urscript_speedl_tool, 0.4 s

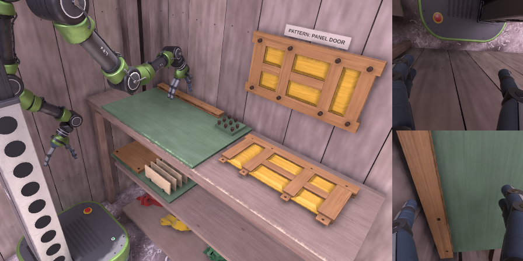R -52 643 1366, -2 100 -2, -69 -3 -73, 126, tips 0 -75 145, 12 74 147, -12 73 147. L -669 956 1140, -12 98 -13, -68 -17 -72, 126, tips 0 75 145, 12 -74 147, -12 -74 147. Base. Camera 1574, 3 54 84, 100 -5 0

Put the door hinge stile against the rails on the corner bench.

speedl(in_tool([0.001, -0.011, 0.025, 0.02, 0.01, 0.02]), a=5) # right
rq_move(0) # right
set_thumb([0.000, 0.000, 0.000]) # right
set_index([0.000, 0.000, 0.000]) # right
set_middle([0.000, 0.000, 0.000]) # right
speedl(in_tool([0.000, 0.000, 0.000, 0.00, 0.00, 0.00]), a=5) # left
rq_move(0) # left
set_thumb([0.000, 0.000, 0.000]) # left
set_index([0.000, 0.000, 0.000]) # left
set_middle([0.000, 0.000, 0.000]) # left
set_base([0.000, 0.000, 0.000])
